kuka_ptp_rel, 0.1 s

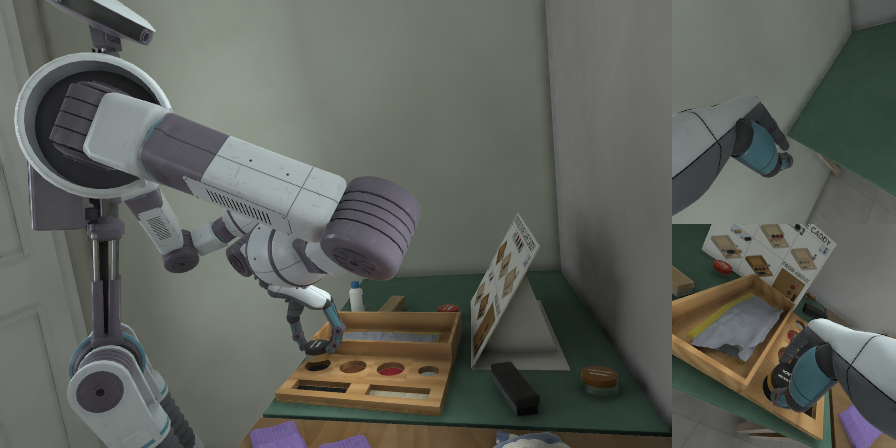R joints 69 40 -111 138 22 -114 143, 350 -125 69, 1 0 -100, 77 -64 1, 47, tips 22 24 153, 30 90 154, 5 93 154. L joints 20 43 -7 118 24 -88 39, 609 393 181, 0 0 -100, -95 -31 0, 0, tips 22 -44 153, 25 -72 155, 8 -54 93. Torso joints 560. Base. Camera 72 -1059 475, 36 92 -15, 92 -38 -13

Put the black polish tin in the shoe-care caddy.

R: PTP_REL {A1 -0.19, A2 -0.10, A3 -0.28, A4 -0.30, A5 -0.29, A6 0.21, A7 0.13}
R: GRIP(31.5)
L: PTP_REL {A1 -0.10, A2 0.03, A3 0.05, A4 0.02, A5 0.03, A6 0.05, A7 0.00}
